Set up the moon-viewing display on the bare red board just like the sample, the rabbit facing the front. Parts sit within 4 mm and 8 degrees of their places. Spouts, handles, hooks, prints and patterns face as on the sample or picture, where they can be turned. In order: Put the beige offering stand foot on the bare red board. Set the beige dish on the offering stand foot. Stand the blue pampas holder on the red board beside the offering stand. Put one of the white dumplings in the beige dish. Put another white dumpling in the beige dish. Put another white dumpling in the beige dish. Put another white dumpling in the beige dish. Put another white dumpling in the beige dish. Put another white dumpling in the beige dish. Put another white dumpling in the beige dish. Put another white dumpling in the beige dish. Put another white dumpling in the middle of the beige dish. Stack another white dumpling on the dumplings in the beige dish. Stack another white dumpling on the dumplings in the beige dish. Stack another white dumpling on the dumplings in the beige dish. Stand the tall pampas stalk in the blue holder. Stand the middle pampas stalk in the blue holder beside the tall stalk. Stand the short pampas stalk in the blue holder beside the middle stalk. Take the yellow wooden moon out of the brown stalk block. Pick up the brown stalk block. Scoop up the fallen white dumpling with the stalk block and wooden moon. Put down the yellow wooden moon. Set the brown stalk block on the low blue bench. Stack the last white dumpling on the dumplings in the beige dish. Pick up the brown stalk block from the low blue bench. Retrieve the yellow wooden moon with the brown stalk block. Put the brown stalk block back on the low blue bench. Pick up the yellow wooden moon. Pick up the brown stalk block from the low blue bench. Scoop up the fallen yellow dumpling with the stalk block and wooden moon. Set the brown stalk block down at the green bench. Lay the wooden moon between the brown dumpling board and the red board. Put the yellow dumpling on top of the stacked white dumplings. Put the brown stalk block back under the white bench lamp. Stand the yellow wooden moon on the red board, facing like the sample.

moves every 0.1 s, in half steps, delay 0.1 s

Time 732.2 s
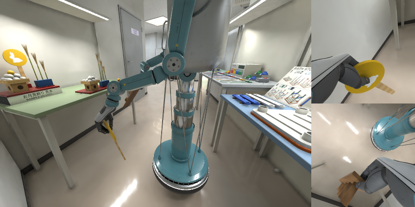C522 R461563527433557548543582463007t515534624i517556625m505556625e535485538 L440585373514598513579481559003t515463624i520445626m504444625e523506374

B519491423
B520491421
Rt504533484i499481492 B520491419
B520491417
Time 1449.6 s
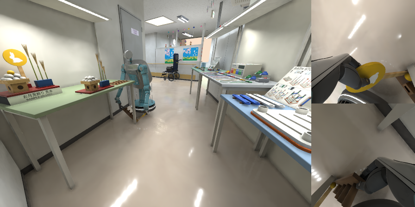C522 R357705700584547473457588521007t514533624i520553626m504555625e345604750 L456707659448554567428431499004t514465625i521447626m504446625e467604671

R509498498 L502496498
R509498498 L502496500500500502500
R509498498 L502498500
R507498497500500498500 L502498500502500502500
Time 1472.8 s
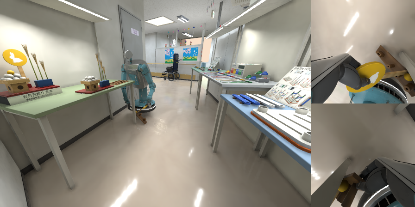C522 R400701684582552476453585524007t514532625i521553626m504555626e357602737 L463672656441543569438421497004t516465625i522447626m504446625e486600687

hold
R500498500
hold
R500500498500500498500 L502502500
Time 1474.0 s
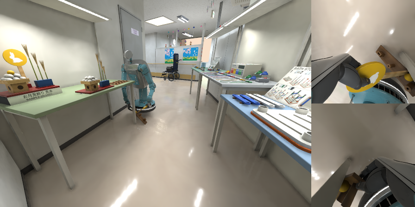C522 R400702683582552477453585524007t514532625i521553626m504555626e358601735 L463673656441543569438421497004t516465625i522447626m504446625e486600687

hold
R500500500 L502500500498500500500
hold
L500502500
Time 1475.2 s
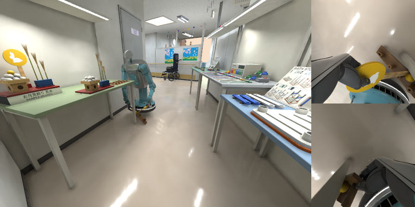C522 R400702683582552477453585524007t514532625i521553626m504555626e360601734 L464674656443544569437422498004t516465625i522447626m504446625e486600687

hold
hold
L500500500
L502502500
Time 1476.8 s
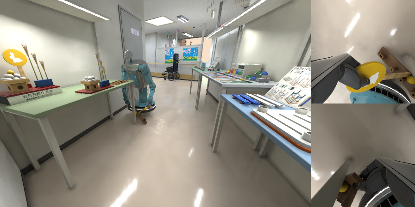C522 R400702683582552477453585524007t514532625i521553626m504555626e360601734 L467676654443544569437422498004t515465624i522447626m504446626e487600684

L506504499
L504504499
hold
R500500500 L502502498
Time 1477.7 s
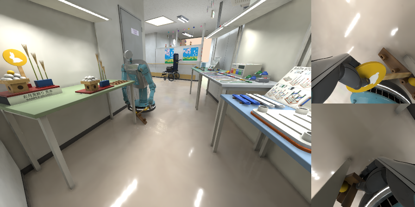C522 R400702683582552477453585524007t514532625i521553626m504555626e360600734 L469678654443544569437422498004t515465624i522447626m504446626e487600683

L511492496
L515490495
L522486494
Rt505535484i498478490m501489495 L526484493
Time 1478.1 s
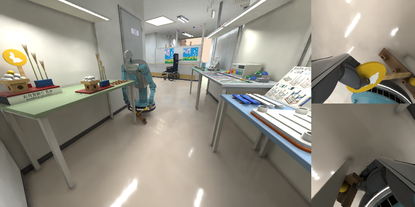C522 R400702683582552477453585524007t514532625i521553626m504555626e360600734 L471676653443544569438422498004t515465624i522447626m504446626e488599682

L530482492
L535482491
L541478488
L544476486
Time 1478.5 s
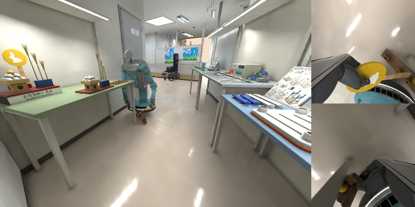C522 R400702683582552477453585524007t514532625i520553626m505555626e360600734 L477673651443544569438422498004t515465624i522447626m504446626e491597682

L541478488
L537480489498500502500
L530480492494498511500
L524480493490498520500
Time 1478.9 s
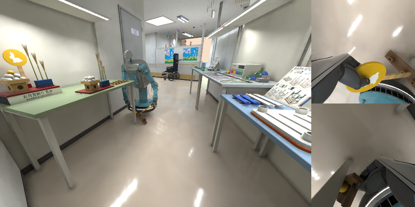C522 R400702683582552477453585524007t514532625i520553626m505555626e360601734 L486668649442544569438422498004t515465624i522447626m504446626e496594680

L516482491487496526500
L510482490482496527500
L504480489480496527500
L501480484481498525500
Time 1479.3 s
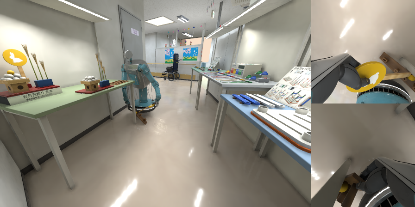C522 R400702683582552477453585524007t514532625i520553626m505555626e360601734 L489664646434540563452412505004t515465624i522447626m504446626e499592683

L500480482479498524500
L498478479479496524500
L496476477477496524500
L495476475475496524500
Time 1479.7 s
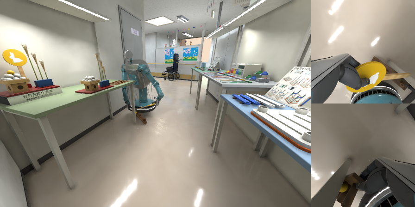C522 R400702683582552477453585524007t514532625i520553626m505555626e360601734 L489659642425537556468407518004t515465624i522447626m504446626e500592685

L493476474475496524500
L491474474473496523500
L489472471473496523500
L490472469473496521500
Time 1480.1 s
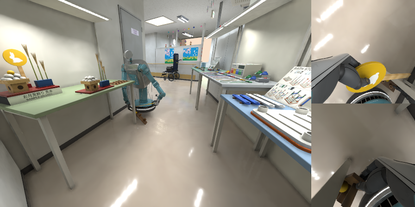C522 R400702683582552477453585524007t514532625i520553626m505555626e360601734 L487654636418533547483408535004t515465624i522447626m504446626e499592687

L488472469471496521500
L488472469471494521500
L488470469472494519500
L488470469470494518500
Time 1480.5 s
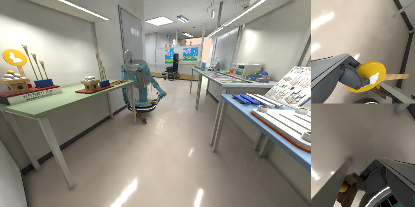C522 R400702683582552477453585524007t514532625i520553626m505555626e360601734 L484648630412529538495416554004t515465624i522447626m504446626e497594688

L486468469470494518500t502484494m500506497
L486468471470494518500
L486468471470494518500
L486468471470494516500
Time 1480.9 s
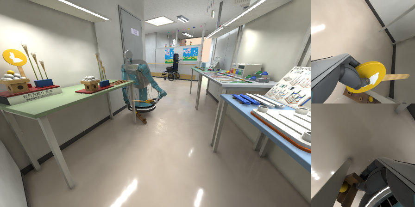C522 R400702683582552477453585524007t514532625i520553626m505555626e360600734 L482641623407524528503429571004t515465624i522447626m504446625e494596688

L487468471470494516500
L486468471470494516500
L485468473470492516500
L485468473471492514500
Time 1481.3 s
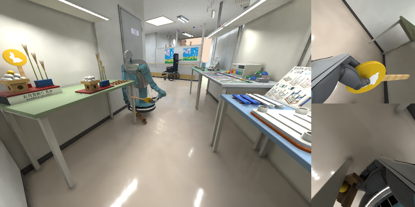C522 R400702683582552477453585524007t514532625i520553626m505555626e360600734 L478634616404518519507447585004t515465624i522447626m504446625e490598687

L485468474471492514500
L483468474471492514500
L483468474471492514500
L482468476471492513500
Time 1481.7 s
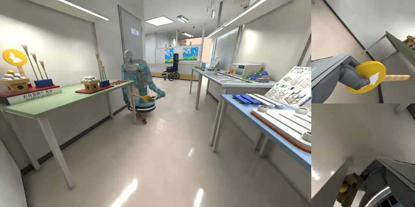C522 R400702683582552477453585524007t514532625i520553626m505555626e360600734 L475627610401511510506468595004t515465624i522447626m504446625e485601686

L482468476471492513500
L482470478473492513500
L484474480477492512500
L487480485482492509500
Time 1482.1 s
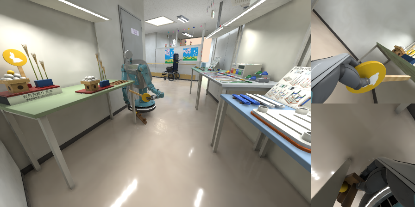C522 R400702683582552477453585524007t514532625i520553626m505555626e360600734 L471620604400504503502489599004t515465624i522447626m504446625e479603683

L492488490489496506500
hold
L500498500
hold
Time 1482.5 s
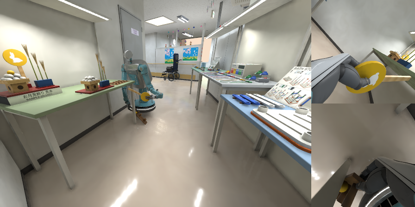C522 R400702683582552477453585524007t514532625i520553626m505555626e360600734 L469617602400499499499498600003t515465624i522447626m504446625e476604682

hold
Le520496514
Le544488527
Le555480529
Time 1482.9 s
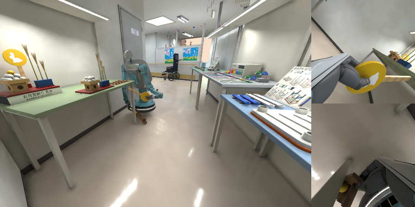C522 R400702683582552477453585524007t514532625i520553626m505554626e360601734 L469617602400499499499498600003t515465624i522447626m504446625e477603683

Le558476526
Le557472522
Le556470515
Le551470510
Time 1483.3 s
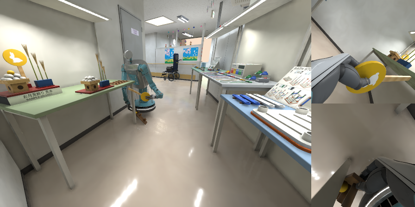C522 R400702683582552477453585524007t514532625i520553626m505554626e360601734 L469617602400500499499498600003t515465624i522447626m504446625e489599688

Rt506535484i499479489m499490495
L500500500t500484495i498511496
hold
hold
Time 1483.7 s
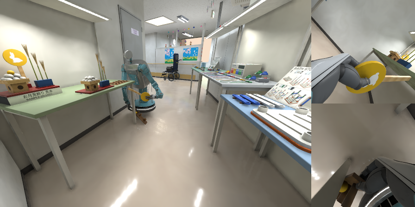C522 R400702683582552477453585524007t514532625i521553626m504554625e360601734 L469617602400500499499498600004t515465624i521447626m504446625e496595690

L496496497498498502500
L493492495493498503500
L488484489484496507500
L483476484478494510500
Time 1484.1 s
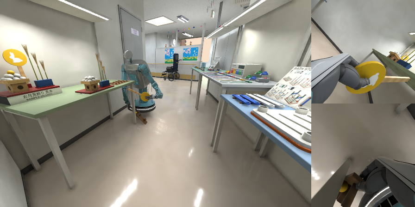C522 R400702683582552477453585524007t514532625i521553626m503554625e360601734 L469616601400499498498500600004t515465624i520447626m504446625e495595689

L478470479473492511500
L474466476471490513500e467518483
L470466476471490513500
L468466475471490513500
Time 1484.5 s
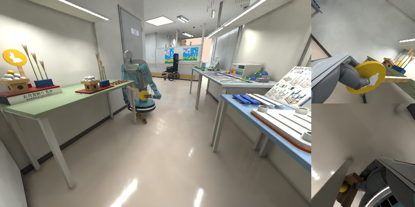C522 R400702683582552477453585524007t514532625i521553626m503554625e360601734 L464610597401490494492518598004t515465624i520447626m504446625e488599687

L466466477471490513500
L464466476473492511500
L462466478474492509500
L460466478474490509500
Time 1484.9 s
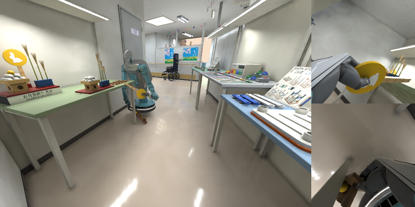C522 R400702683582552477453585524007t514532625i521553626m503554625e360601734 L457603592402480490483537591004t514465624i520447626m504446625e479603682

L458464477474490509500
L458464477474492507500
L455464479475492505500
L451464480475492503500
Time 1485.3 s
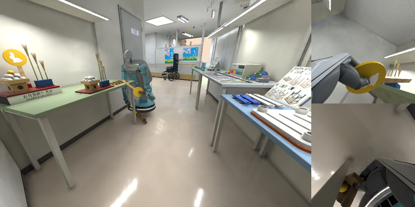C522 R400702683582552477453585524007t514532625i521553626m503554625e360601734 L449595587405473488475553581004t514465624i520447626m504446625e469605676

L449462482475492501500
L449462482475492501500
L446462483475492501500
L444462485474492499500
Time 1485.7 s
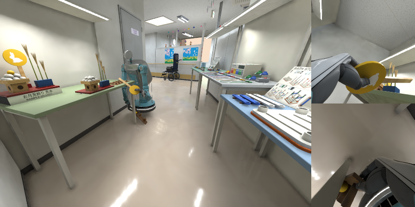C522 R400702683582552477453585524007t514532625i521553626m503554625e360601734 L438587583406469488470566568004t514465624i520447626m504446625e460605670

L444462487474492497500
L442462486475492495500
L441462488473492493500
L438464492471492492500
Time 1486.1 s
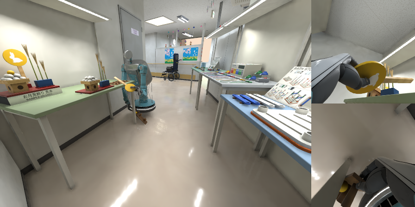C522 R400702683582552477453585524007t514532625i521553626m503554625e360601734 L426579579406469489468579553004t514465624i520447626m504446625e452603663

L438466496471492490500
L435468497470490488500
L435470499468490487500
L436474502468492485500
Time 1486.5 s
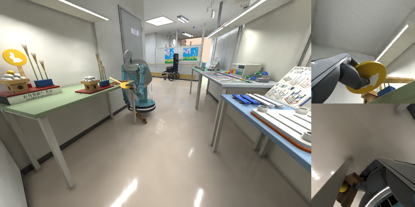C522 R400702683582552477453585524007t514532625i521553626m503554625e360601734 L412572578404474489471590532004t514465624i520447626m504446625e445601657

Rt505535484 L442480505470492486500
L450486506472492486500
L464494505480494490500e498496489
L479496504487496493500
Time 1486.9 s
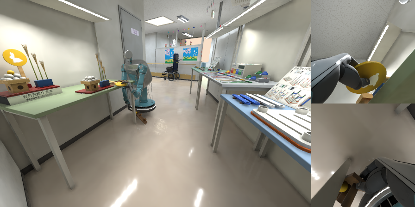C522 R400702683582552477453585524007t514532625i521553626m503554625e360601734 L400568579403481488480597509004t514465624i520447626m504446625e440598653

hold
hold
L500500500
hold
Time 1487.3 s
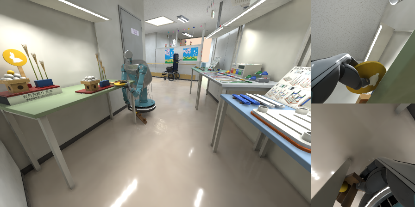C522 R400702683582552477453585524007t514532625i521553626m503554625e359601734 L397568579402483487483598503004t514465624i520447626m504446625e441598652

hold
L500500500
L500502500500502498500
L500504500
L500506502498502500500
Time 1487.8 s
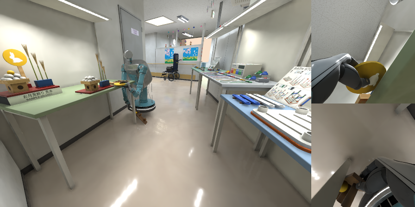C522 R400702683582552477453585524007t514532625i521553626m503554625e359601734 L397568579402484488483599504004t514465624i520447626m504446625e441598652

L500510502498502500500
L502510502498504500500
L502510502498504498500
L502510502
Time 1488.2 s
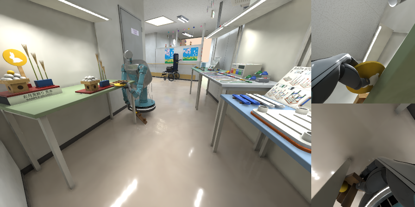C522 R400702683582552477453585524007t514532625i521553626m503554625e359601734 L397570580402484490484599503004t514465624i520447626m504446625e441597651

Rt504535484 L500510500498502498500
L500508500
L500504500500502500500
L500504502500502500500
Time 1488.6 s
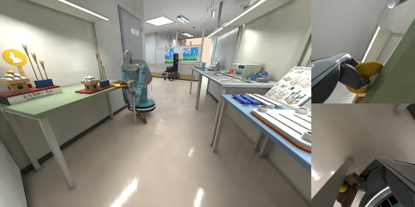C522 R400702683582552477453585524007t514532625i521553626m503554625e359601734 L397572580401485492485599502004t514465624i520447626m504446625e442597650

hold
L500500500
hold
hold
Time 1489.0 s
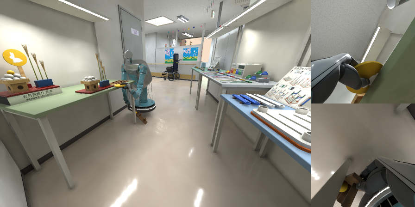C522 R400702683582552477453585524007t514532625i521553626m503554625e359601734 L397572580401486492485599502004t514465624i520447626m504446625e443597650

hold
L500500502
hold
L499502504500498500500
L499502504
